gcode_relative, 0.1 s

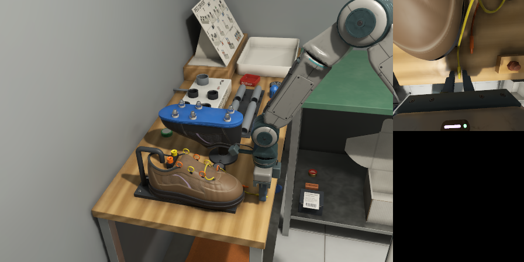R 516 -18 15, 0 0 -100, 32 -95 0, 18. Camera 184 746 786, 49 -68 -55, -83 -55 -6

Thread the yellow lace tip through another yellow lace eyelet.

G91 G1 X6.6 Y2.7 Z2.7
